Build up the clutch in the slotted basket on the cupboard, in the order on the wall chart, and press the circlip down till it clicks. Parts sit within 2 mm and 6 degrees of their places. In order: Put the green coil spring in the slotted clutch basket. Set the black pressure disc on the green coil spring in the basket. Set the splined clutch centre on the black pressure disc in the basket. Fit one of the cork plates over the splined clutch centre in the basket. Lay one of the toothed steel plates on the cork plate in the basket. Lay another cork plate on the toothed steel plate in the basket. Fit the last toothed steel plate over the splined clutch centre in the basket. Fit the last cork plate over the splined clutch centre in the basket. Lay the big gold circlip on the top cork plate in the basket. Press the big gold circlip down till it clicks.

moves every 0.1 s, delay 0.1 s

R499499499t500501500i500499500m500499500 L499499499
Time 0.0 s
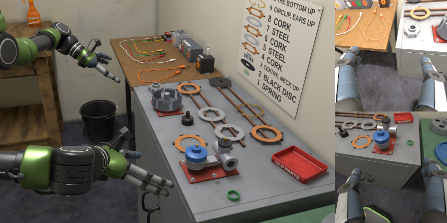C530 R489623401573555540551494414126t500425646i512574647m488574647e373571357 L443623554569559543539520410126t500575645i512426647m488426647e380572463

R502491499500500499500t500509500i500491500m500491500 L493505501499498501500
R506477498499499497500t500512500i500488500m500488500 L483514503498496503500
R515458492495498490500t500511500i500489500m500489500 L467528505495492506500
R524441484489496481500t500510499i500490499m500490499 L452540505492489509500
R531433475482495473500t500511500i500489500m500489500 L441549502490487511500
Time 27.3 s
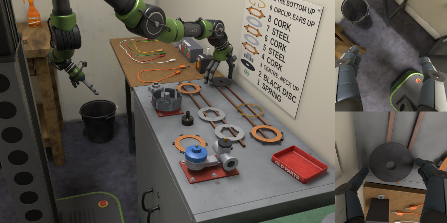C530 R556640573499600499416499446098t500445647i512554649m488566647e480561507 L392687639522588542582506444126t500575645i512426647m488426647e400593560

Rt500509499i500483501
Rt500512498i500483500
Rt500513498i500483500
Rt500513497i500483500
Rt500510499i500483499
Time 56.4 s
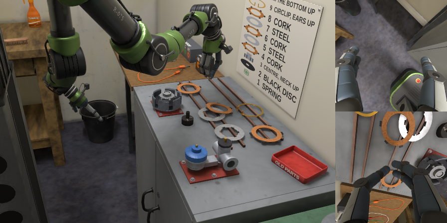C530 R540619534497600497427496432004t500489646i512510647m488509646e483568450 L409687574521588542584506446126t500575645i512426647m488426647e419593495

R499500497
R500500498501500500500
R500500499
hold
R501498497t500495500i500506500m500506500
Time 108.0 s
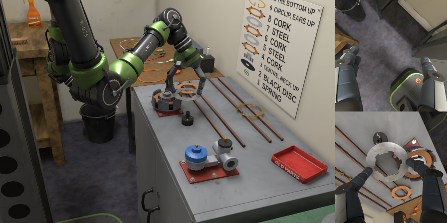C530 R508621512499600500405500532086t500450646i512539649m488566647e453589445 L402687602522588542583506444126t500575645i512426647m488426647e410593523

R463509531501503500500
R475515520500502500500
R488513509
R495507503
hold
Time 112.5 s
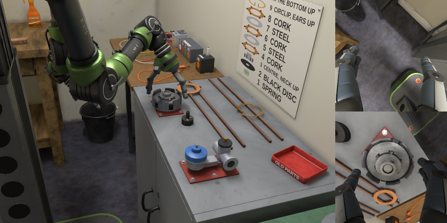C530 R498631520499600500406500535126t500424643i512565648m488569647e450589448 L402687602522588542583506444126t500575645i512426647m488426647e410593523

Rt500507502i500502499
Ri500501499
hold
hold
R500488500
R503478504500498500500
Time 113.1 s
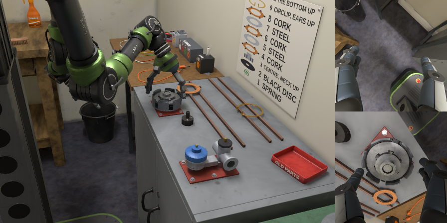C530 R498630520499600500406500535120t500431645i512567647m488569647e450589448 L402687602522588542583506444126t500575645i512426647m488426647e410593523

R513477519501492500500
R524485535500486500500
R531493545500481500500
R533497548500479500500
R532501547501478500500
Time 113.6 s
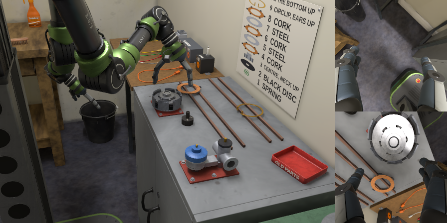C530 R507624535499600499401499516120t500431645i512567647m488569647e456583460 L402687602522588542583506444126t500575645i512426647m488426647e410593523

R532505546501477500500
R530513544501478500500
R528520540501479500500
R520526530501483499500
R512527518501488499500
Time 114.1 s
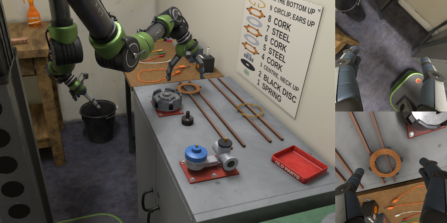C530 R519630554499600499401498485120t500431645i512567647m488569647e465574474 L402687602522588542583506444126t500575645i512426647m488426647e410593523

R504520507501493499500
R501510501
R499503499501499500500
hold
R499500499
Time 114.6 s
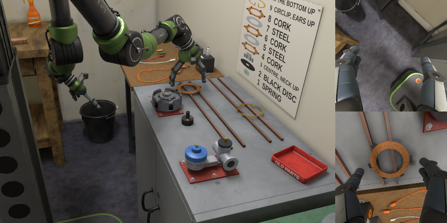C530 R520635556499600499402499479120t500431645i512567647m488569647e466572475 L402687602522588542583506444126t500575645i512426647m488426647e410593523

hold
R501502499
R501505499
R502509498
R501512498500499500500
R501512499
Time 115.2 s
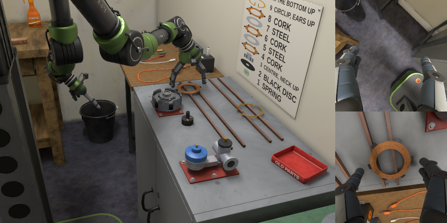C530 R521638556499600499402499479120t500431645i512567647m488569647e466572475 L402687602522588542583506444126t500575645i512426647m488426647e410593523

R500511499
R500508499
R499506499
hold
hold
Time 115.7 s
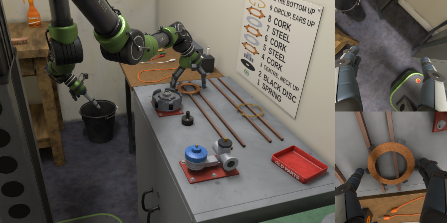C530 R521642556499600499402499478120t500431645i512567647m488569647e467571476 L402687602522588542583506444126t500575645i512426647m488426647e410593523

hold
Rt500503500i500499500
Rt500504501i500495501
Rt500504501i500495501
Rt500504501i500495501
Ri500496501
Rt500503500
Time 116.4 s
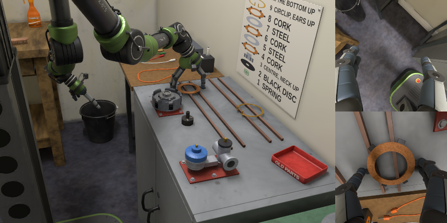C530 R521642556499600499402499478113t500436646i512562648m488569647e467571476 L402687602522588542583506444126t500575645i512426647m488426647e410593523

Ri500495501
hold
Rt500502500
hold
hold
Rt500504500
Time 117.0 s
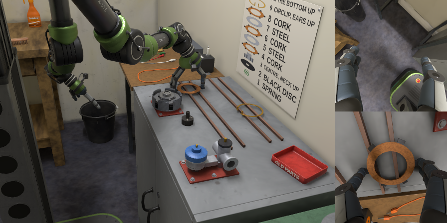C530 R521642556499600499402499478111t500437646i512562648m488569647e467571476 L402687602522588542583506444126t500575645i512426647m488426647e410593523

hold
hold
hold
hold
hold
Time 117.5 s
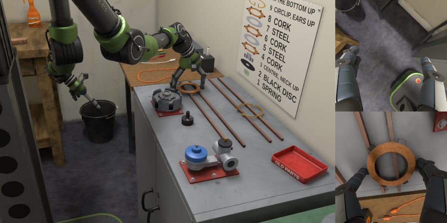C530 R521642556499600499402499478110t500439645i512562648m488569647e467571476 L402687602522588542583506444126t500575645i512426647m488426647e410593523

hold
hold
hold
R500494499
R500488498
R500479499
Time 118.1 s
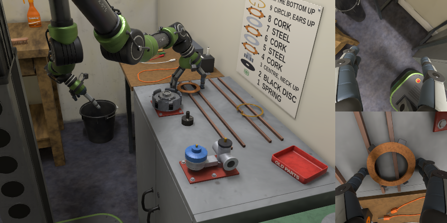C530 R521641556499600499402499478110t500439645i512562648m488569647e466572476 L402687602522588542583506444126t500575645i512426647m488426647e410593523

R498471498500501500500
R495461494500505500500
R491454486500509500500
R484457474500514500500
R477465464500517500500
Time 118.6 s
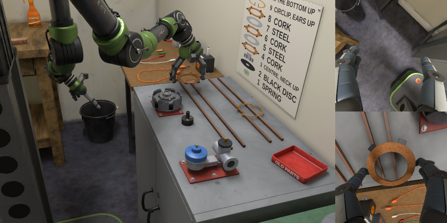C530 R520627553499600500401499484110t500439645i512562648m488569647e464575472 L402687602522588542583506444126t500575645i512426647m488426647e410593523

R471477456500519500500
R469485453500520500500
R468492450499521500500
R468497450499521501500
R469503451499519501500
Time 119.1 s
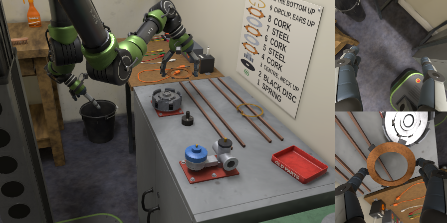C530 R509618535500600501401500513110t500439645i512562648m488569647e456584459 L402687602522588542583506444126t500575645i512426647m488426647e410593523

R471510455499516501500
R480518467499511500500
R488522481499507500500
R496517492
hold
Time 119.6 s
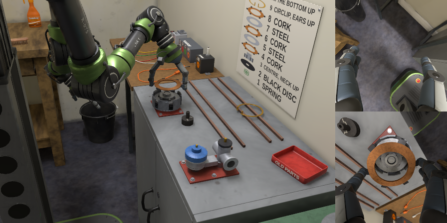C530 R500624520499600500405499532109t500439645i512561648m488569647e451589448 L402687602522588542583506444126t500575645i512426647m488426647e410593523

hold
R499500499
hold
hold
hold
R499502498
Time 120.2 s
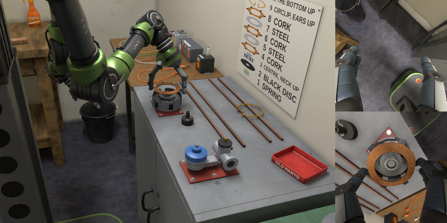C530 R500626520499600500405499532109t500439645i512561648m488569647e451589448 L402687602522588542583506444126t500575645i512426647m488426647e410593523

R499505498
R499509498
R499511498
R500512499
R500511499
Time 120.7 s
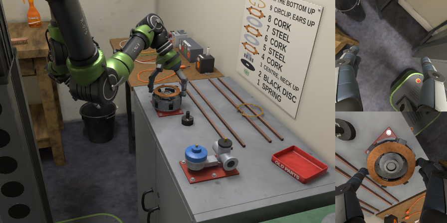C530 R500630520499600500405499532109t500439645i512561648m488569647e450589447 L402687602522588542583506444126t500575645i512426647m488426647e410593523

R500509499
R499506498
R499504498
hold
R499500499
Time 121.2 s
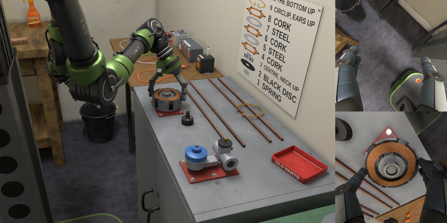C530 R500633520499600500405499532110t500439645i512562648m488569647e450589447 L402687602522588542583506444126t500575645i512426647m488426647e410593523

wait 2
Rt500501500i500498500
Rt500501500i500500501
Rt500498500i500502500m500502500
Rt500497500i500503500m500503500
Rt500496500i500503500m500504500
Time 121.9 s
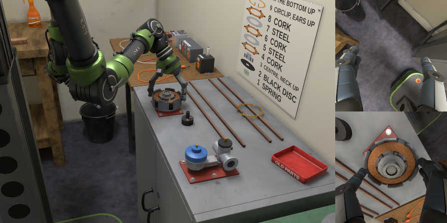C530 R500633520499600500405499532114t500437645i512564648m488571647e450589447 L402687602522588542583506444126t500575645i512426647m488426647e410593523

Rt500490500i500507500
Rt500491500i500506499
Rt500493500i500504499
Ri500502499m500499500
Ri500502499
hold
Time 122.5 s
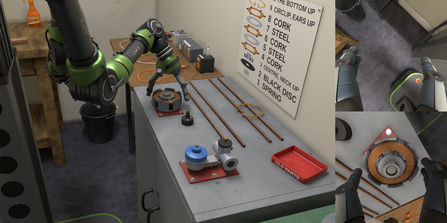C530 R500633520499600500405499532126t500426645i512572647m488572647e450589447 L402687602522588542583506444126t500575645i512426647m488426647e410593523

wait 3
R499487499t500506500i500495500m500495500
R502475498
R517468497t500506500i500495500
R534470494500501500500t500503501
R551480493t500510503i500493502m500493502
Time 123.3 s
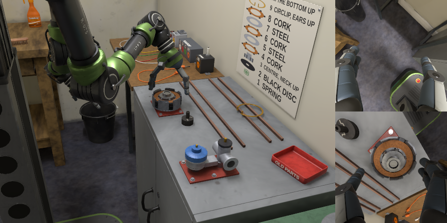C530 R506623519499600500405499532117t500433646i512566647m488567647e452588449 L402687602522588542583506444126t500575645i512426647m488426647e410593523

R560489492t500501500i500499500m500499500
R565497491500501500500t500499499
R566499490500502499500
R565499490t500497499m500501499
R564499491500502499500
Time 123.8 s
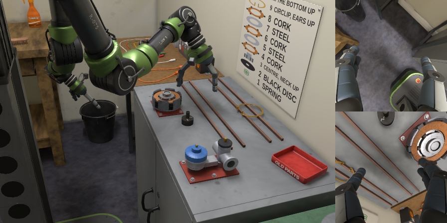C530 R532621517499600500406499534115t500434645i512565647m488566647e465583456 L402687602522588542583506444126t500575645i512426647m488426647e410593523

R564499491
R565499491501502499500
R565502491
R564505491501502499500
R560514491
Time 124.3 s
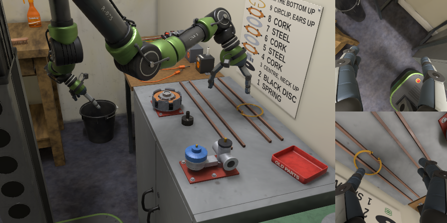C530 R560622515499600500407499536116t500433645i512565647m488566646e482573462 L402687602522588542583506444126t500575645i512426647m488426647e410593523

R553522492500501499500
R538528494
R522528496500501499500
R509520498
hold
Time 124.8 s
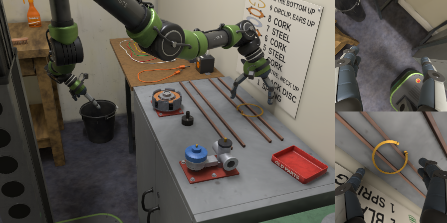C530 R576633513499600500407499538116t500433645i512565647m488566646e494562466 L402687602522588542583506444126t500575645i512426647m488426647e410593523

hold
hold
hold
R499502498
R499505498
R498509497
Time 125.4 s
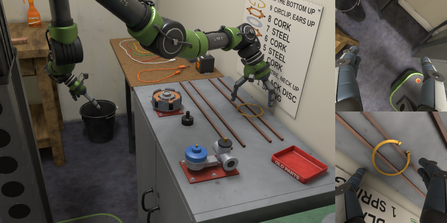C530 R576634513499600500407499538116t500433645i512565647m488566646e494562466 L402687602522588542583506444126t500575645i512426647m488426647e410593523

R499511498
R499511498500501500500
R499510498
R499507499
R498506499
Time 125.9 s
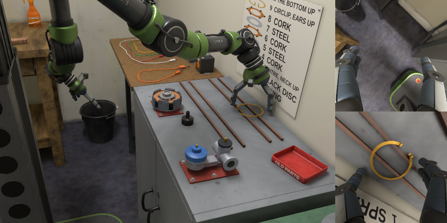C530 R576639513499600500408499539116t500433645i512565647m488566646e495560467 L402687602522588542583506444126t500575645i512426647m488426647e410593523

R499503499
hold
hold
hold
Rt500514501i500489501
Ri500483503
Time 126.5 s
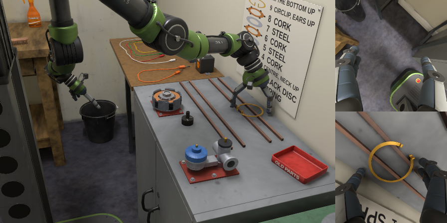C530 R576640513499600500408499539113t500435646i512564647m488566646e496560467 L402687602522588542583506444126t500575645i512426647m488426647e410593523

Rt500514501i500483503
Rt500512499i500483501
Rt500511499i500483500
Rt500514498i500483500
Rt500516498i500483500
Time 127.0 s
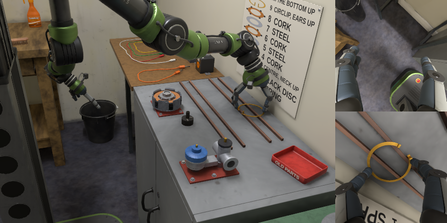C530 R576640513499600500408500539088t500451645i512546649m488566646e496560468 L402687602522588542583506444126t500575645i512426647m488426647e410593523

Rt500518498i500483499
Rt500520498
Rt500520499
Rt500517500
hold
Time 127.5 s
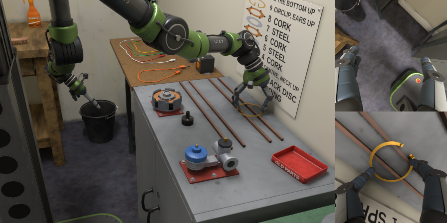C530 R577639513499600500408499539082t500458645i512548649m488566646e496559468 L402687602522588542583506444126t500575645i512426647m488426647e410593523

hold
R498489499
R496475499
R488457501
R475449501501499500500
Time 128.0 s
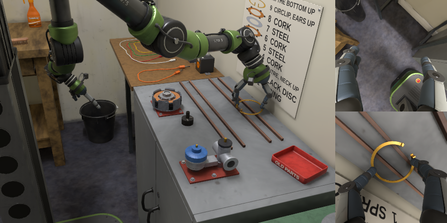C530 R576633513499600500408499539081t500459646i512549649m488566646e493563466 L402687602522588542583506444126t500575645i512426647m488426647e410593523

R459453503
R446463504500499500500
R437476506
R434485507499499501500
R432492508500498501500
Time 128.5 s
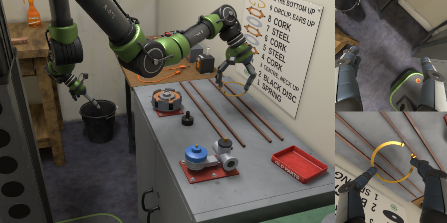C530 R551617515500600500407500537081t500459646i512549649m488566646e477576461 L402687602522588542583506444126t500575645i512426647m488426647e410593523

R431497508
R431499507500499501500
R431500507500499501500
R431500507
R431501507500499501500
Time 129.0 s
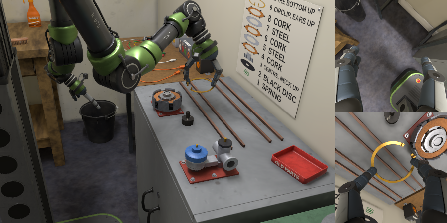C530 R524617517500600501406499535081t500459646i512549649m488566646e461585455 L402687602522588542583506444126t500575645i512426647m488426647e410593523

R433504507
R437508507500499501500
R454516504
R473522502
R490519500
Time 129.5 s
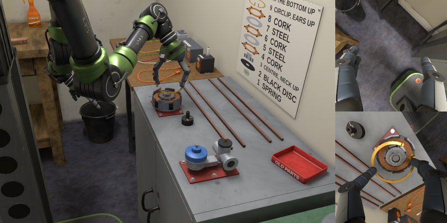C530 R501623520499600500406499534081t500459646i512549649m488566646e451588449 L402687602522588542583506444126t500575645i512426647m488426647e410593523

R497511499500500501500
hold
hold
hold
R499499498
R499500498
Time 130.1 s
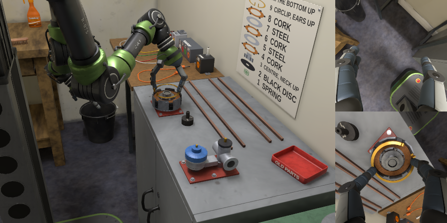C530 R500624520498600500406498534081t500459646i512549649m488566646e451588449 L402687602522588542583506444126t500575645i512426647m488426647e410593523

R499502497
R499503498
R500506498
R500507499
R499508499
R499507499
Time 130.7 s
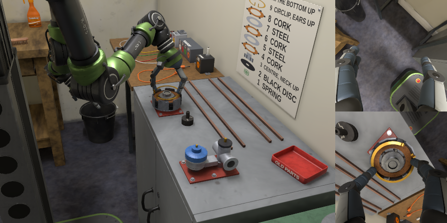C530 R500627519498600500406498535081t500459646i512549649m488566646e451589448 L402687602522588542583506444126t500575645i512426647m488426647e410593523

R499506498
R499504498
R499502498
hold
hold
